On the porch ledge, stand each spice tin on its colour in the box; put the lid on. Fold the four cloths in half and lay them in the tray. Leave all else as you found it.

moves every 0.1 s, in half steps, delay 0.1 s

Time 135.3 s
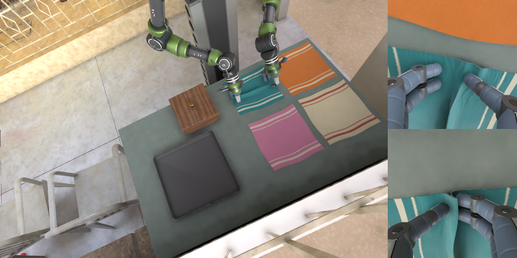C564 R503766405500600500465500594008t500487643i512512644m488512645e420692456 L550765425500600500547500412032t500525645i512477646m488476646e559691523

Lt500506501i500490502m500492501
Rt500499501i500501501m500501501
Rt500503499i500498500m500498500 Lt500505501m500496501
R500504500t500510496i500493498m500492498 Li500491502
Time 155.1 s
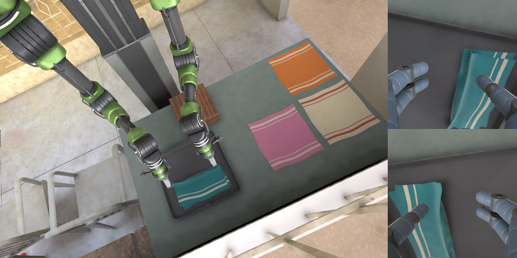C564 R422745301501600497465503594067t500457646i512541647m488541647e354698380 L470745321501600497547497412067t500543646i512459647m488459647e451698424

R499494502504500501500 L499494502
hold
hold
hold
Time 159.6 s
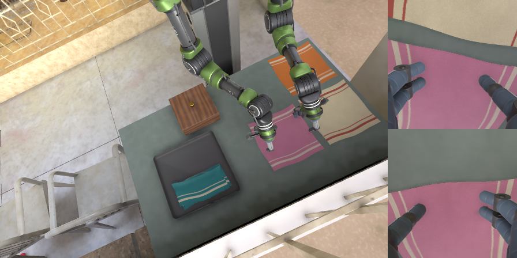C564 R532758339500600500465500594072t500455646i512544647m488544647e465697417 L580758359500600500548500412072t500545646i512456647m488456647e556697460

R503536497 L502536499
R502522501 L502522501
hold
hold
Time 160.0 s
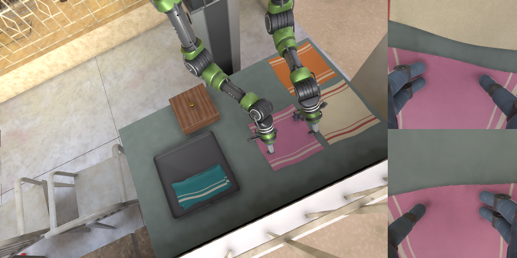C564 R533764338500600500465500594072t500455646i512544647m488544647e466696416 L580764358500600500548500412072t500545646i512456647m488456647e556697459

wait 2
R498502501 L498502501
R498506501 L498508501
R498512501 L498512501
R499512502 L499512502
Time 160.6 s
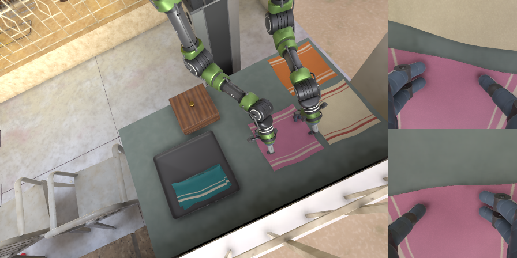C564 R533765339500600500465500594072t500455646i512544647m488544647e466696416 L580765358500600500548500412072t500545646i512456647m488456647e556697458

R499510502 L499510502
R499512502
R499510502
R499508502 L499508502
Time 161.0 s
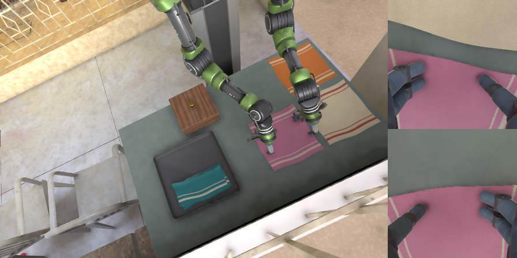C564 R533765339500600500465500594073t500455646i512544646m488544646e467696415 L580765358500600500548500412073t500545646i512456646m488456647e556697458

R499506502 L499506502
hold
Rt500504500i500496500m500496500 Lt500496500i500504500m500504500
Rt500513499i500489500m500489500 Lt500487499i500511500m500510500
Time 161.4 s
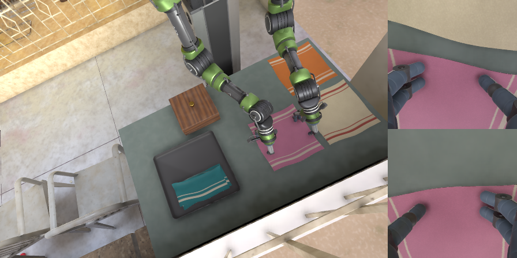C564 R533766338499600500465499594073t500455646i512545646m488545646e467696415 L580765358500600500548500412073t500545646i512455646m488455647e556697457

R499504504t500522497i500483499m500483499 Lt500479497i500517499m500517499
Rt500521496i500481498m500481498 Lt500478496i500519498m500518498
Rt500514497i500482498m500482498 Lt500485497i500519498m500518498
Rt500506499i500487499m500488499 Lt500494499i500515499
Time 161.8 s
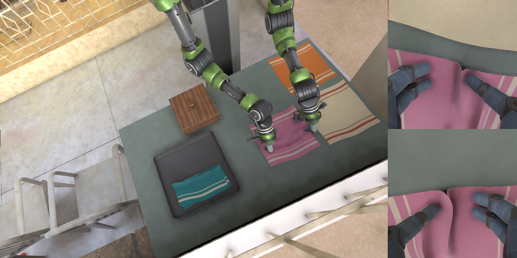C564 R533766339500600500465499594039t500476643i512533645m488531645e467696415 L580766359499600501548501412042t500524643i512464646m488467646e556697458

R498504499t500501501m500494500 Lt500500501i500512500m500507500
R498506499t500499502i500494501 Lt500502502i500511500m500502501
Rt500498502i500495501m500500501 Lt500503502i500510500m500499501
Rt500498502i500496501 Lt500503502i500509500
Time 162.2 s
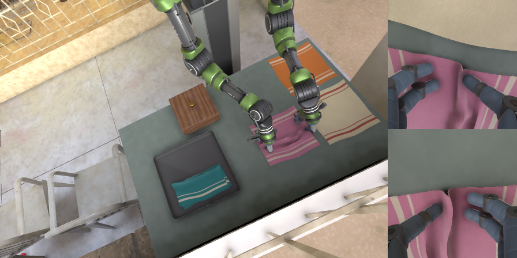C564 R533766339500600500466500594030t500478643i512528645m488523645e467696415 L580766359499600501548501412035t500523643i512466646m488476645e556697458

Rt500497501i500497500m500502501 L501504498t500503501i500508500m500498501
Rt500492501i500502501m500507501 Lt500507501i500503500m500494501
R498506499t500487501i500507501m500512501 Lt500512501i500498501m500489501
Rt500487501i500509501m500513501 Lt500512500i500497500m500489500
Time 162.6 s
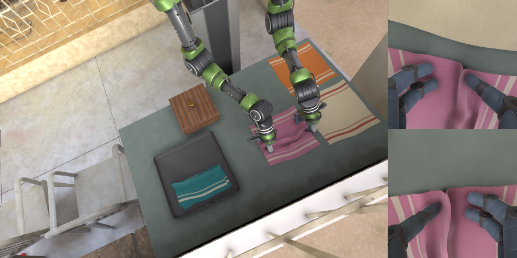C564 R533766339500600500466500594037t500473645i512529646m488525646e467696415 L580765359500600501548501412042t500528645i512465646m488473646e556697457

Rt500488500i500509501m500513501 Lt500509500i500497500m500489500
Rt500491500i500510501m500512501 L499504502m500491500
Rt500493500i500510501m500511501 L499504504m500492500
Rt500499500i500510501m500511501 Li500499501m500493500
